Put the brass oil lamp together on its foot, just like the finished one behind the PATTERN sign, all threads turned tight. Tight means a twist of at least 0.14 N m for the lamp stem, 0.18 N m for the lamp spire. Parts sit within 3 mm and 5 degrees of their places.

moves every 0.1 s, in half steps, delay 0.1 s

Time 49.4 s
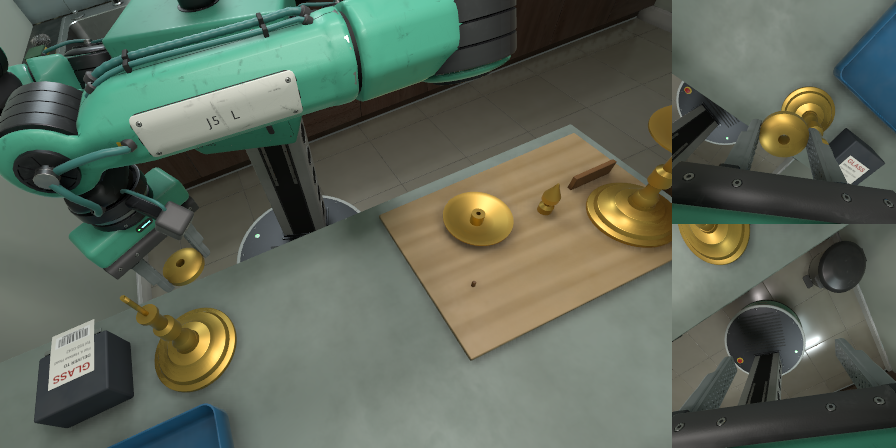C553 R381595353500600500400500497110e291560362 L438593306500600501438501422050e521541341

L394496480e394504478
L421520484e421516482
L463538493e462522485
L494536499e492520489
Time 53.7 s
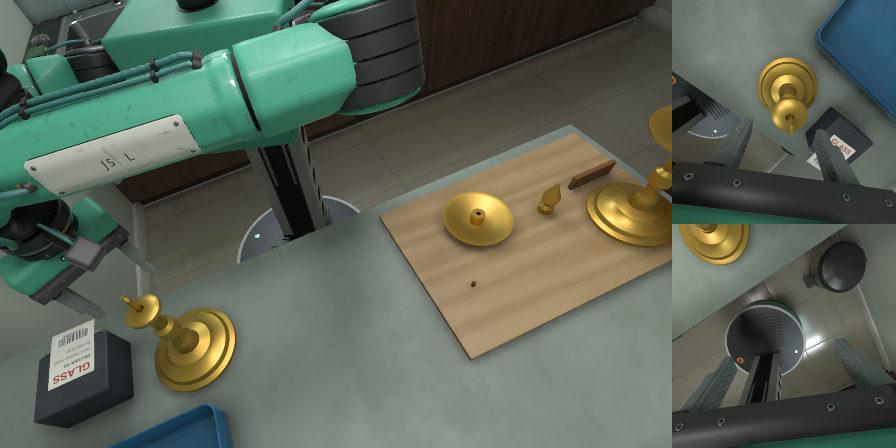C553 R381595353500600501400500497110e291560362 L416596303500600500438500422068e504542336

L609512548e609506528
L611526550e609514532
L609528550502500500497e608520536
L609528550e604522543
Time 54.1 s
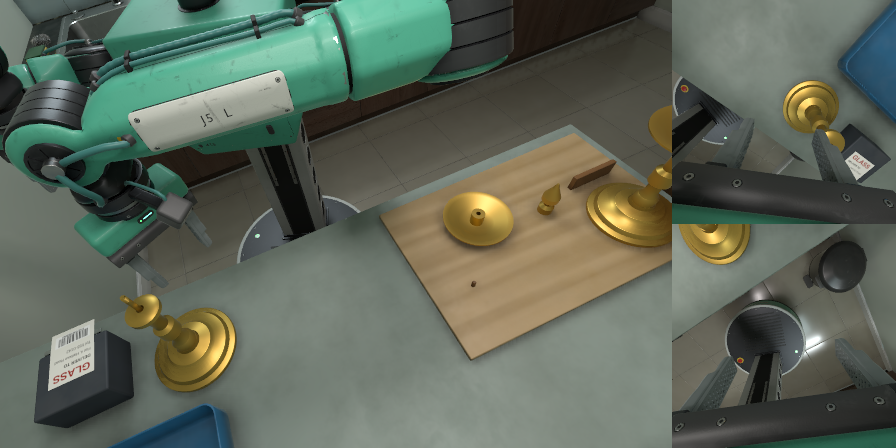C553 R381595353500600501400500497110e291560362 L437596312500600499438499422065e526542343

L611530550e603526551
L609530550e600530556
L609528550e597534562
L609528548e596538570
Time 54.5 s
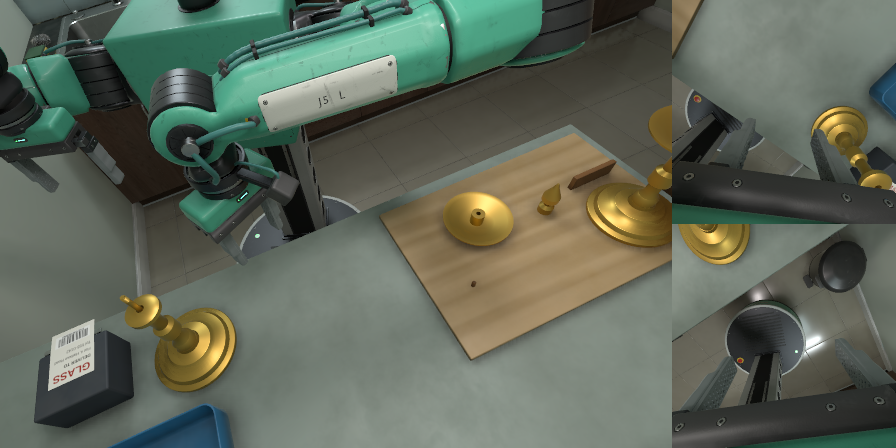C553 R381595353500600500400500497110e291560362 L461602322500600499438499422062e549547353

L609528548502500500496e593542579
L609528548e588546585
L609526548e581548592
L605526549e575552599
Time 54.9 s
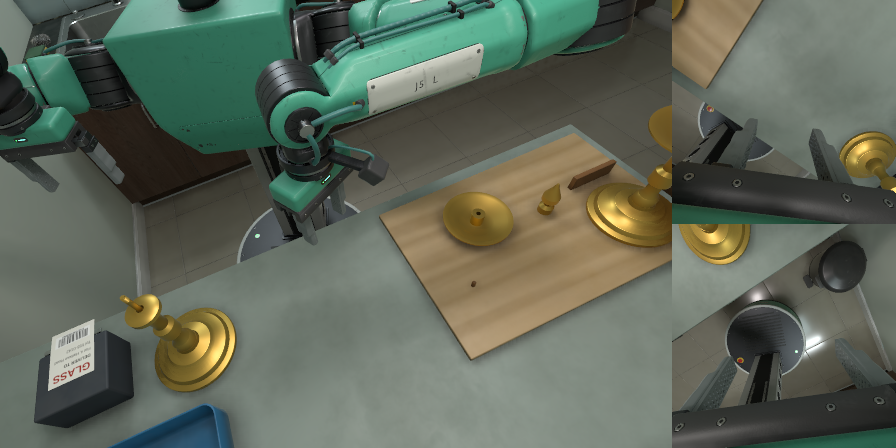C553 R381594353500600500400500497110e291560362 L484608331499600499438499422058e570555370

L605528549500500500497e566556606
L607528547e559560613
L607526547e547562615
L607526547e538562618
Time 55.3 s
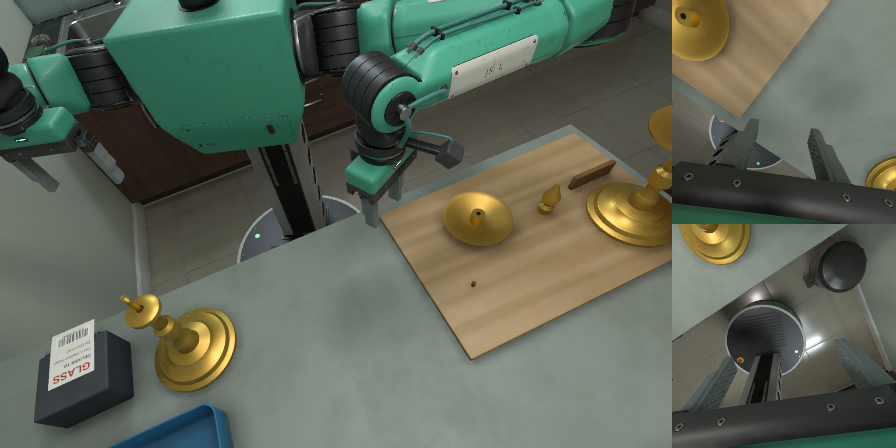C553 R381595354500600501400500497110e291560362 L508615341499600499438499422055e585567394

L607526547500500498497
L605526547
L605532545
L602538543
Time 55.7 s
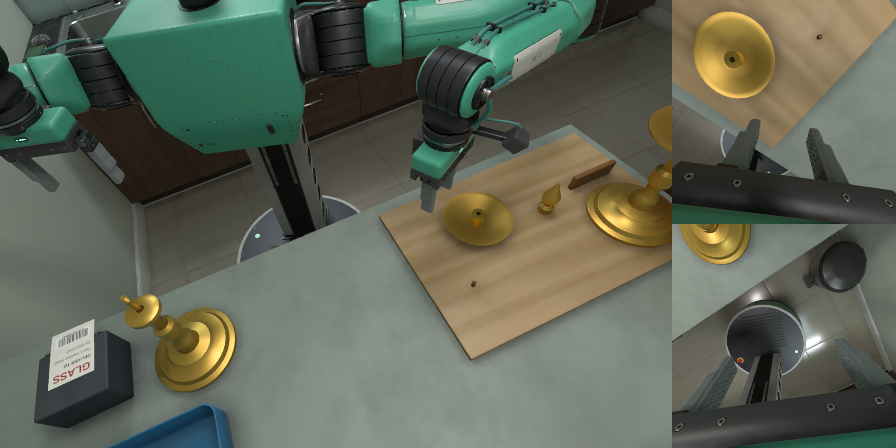C553 R381594354500600501400500497110e291560362 L528620349499600499438499421052e592582421

L590554539
L568576529e488540574
L543584519500500500497
L519570508
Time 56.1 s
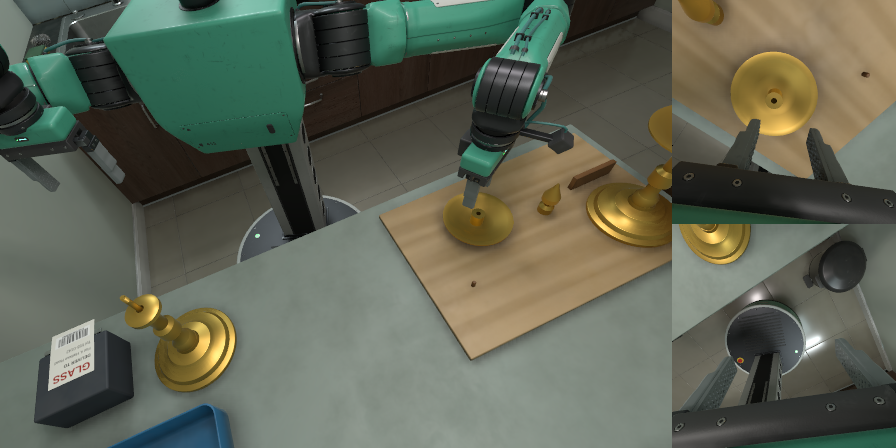C553 R381594354500600500400500497110e291560362 L551633359499600500438499421052e590593442

L504544503
L500520502500500498500
hold
hold
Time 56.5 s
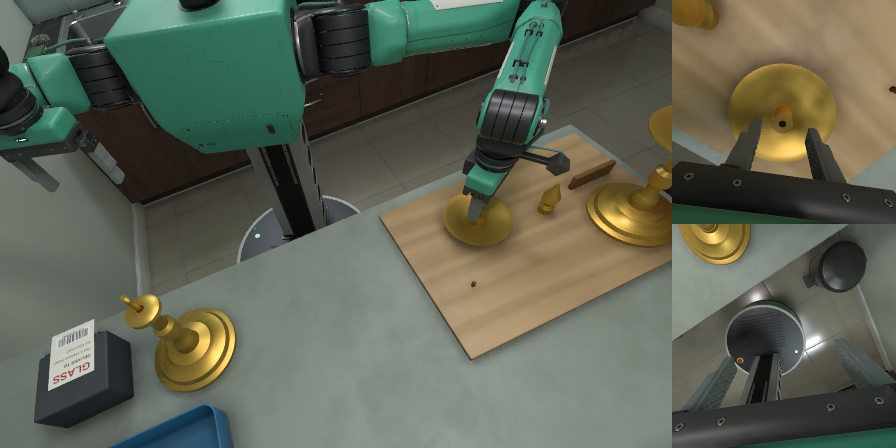C553 R381595353500600501400500497110e291560362 L553644359500600500438499421049e590594446

hold
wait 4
L494496501
hold
L496498501
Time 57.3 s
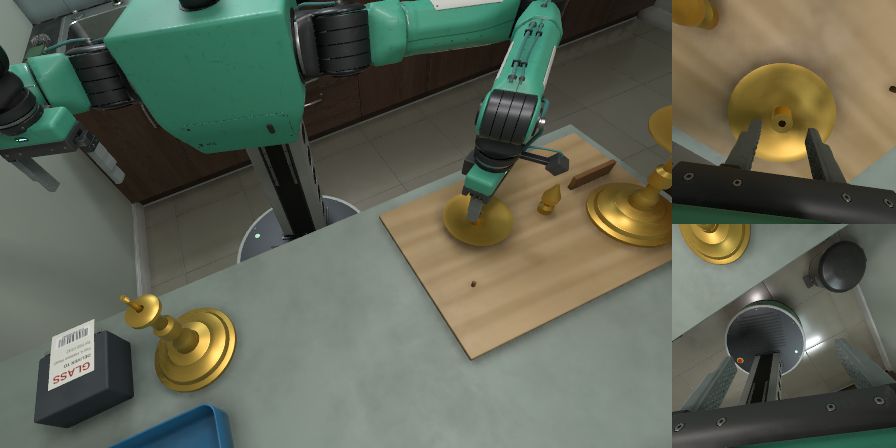C553 R381594354500600500400500497110e291560362 L553644359500600500438499421049e590594445

hold
L498498502
L498498502
L500514502
L503534504
L503540504
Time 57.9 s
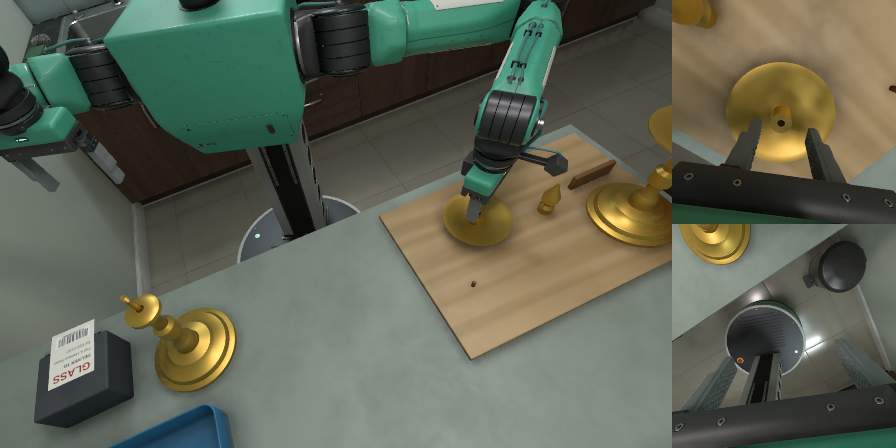C553 R381594354500600500400500497110e291560362 L553645359500600500438500421049e590593445

L502534502500500500460
L500522502500500500460
L498508502500500500460
L498500502500500500490
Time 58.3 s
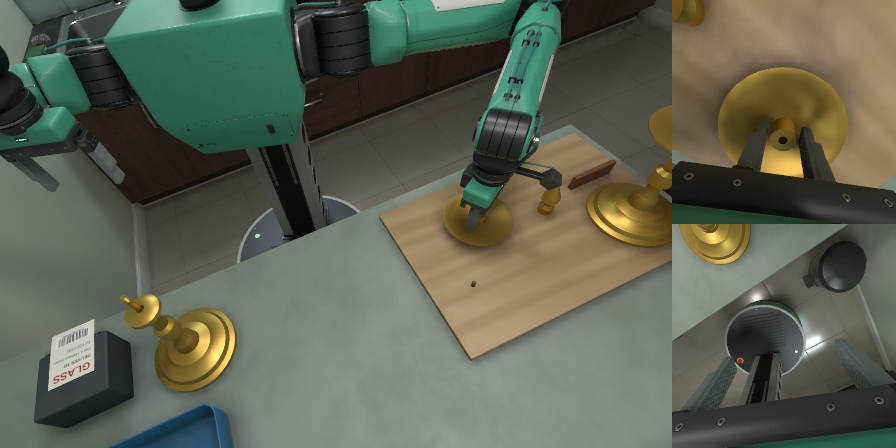C553 R381594353500600500400500497110e291560362 L554653360500600500438500421025e590593446

L498498500500500500490
L498482500500500500490e500510498
L498456502e500508502
L494426499e501504492
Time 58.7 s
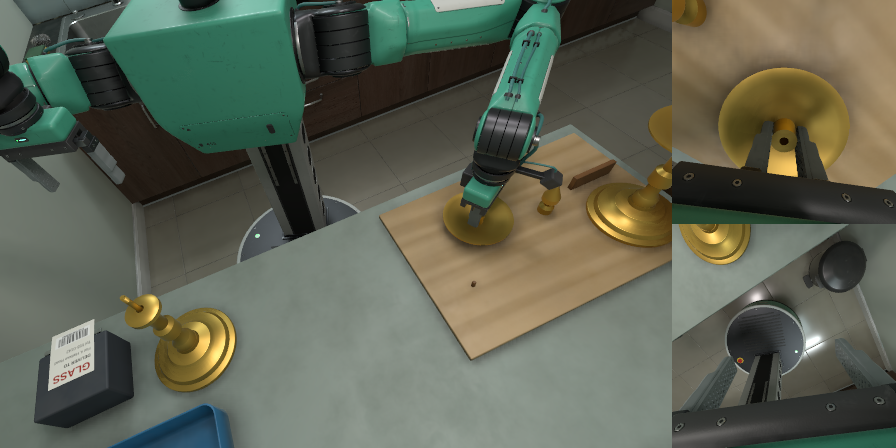C553 R382594353500600501400500497110e291560362 L554651359500600500438500421025e590594445

L486404498
L464396487
L439404478
L415420467
